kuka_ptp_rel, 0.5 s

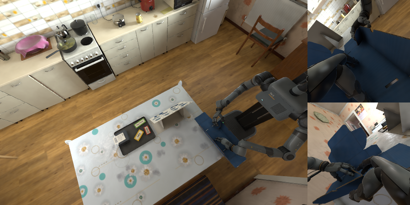R joints -18 17 -11 119 75 -39 20, 472 -78 55, 9 97 -22, 100 -10 -1, 63, tips 17 7 124, 27 87 125, 6 87 124, -16 87 121. L joints 31 35 -34 95 70 -70 -46, 568 92 17, 8 1 -100, -12 99 0, 96, tips 17 13 122, 29 -106 123, 6 -107 124, -18 -107 121. Torso joints 595. Base. Camera 1182 35 1403, -13 -43 -89, -90 42 -7

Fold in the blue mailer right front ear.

R: PTP_REL {A1 -0.52, A2 -0.40, A3 0.20, A4 0.40, A5 0.49, A6 -1.18, A7 -0.97}
R: GRIP(62.6)
L: PTP_REL {A1 0.06, A2 -0.05, A3 -0.03, A4 -0.11, A5 0.01, A6 -0.01, A7 -0.01}
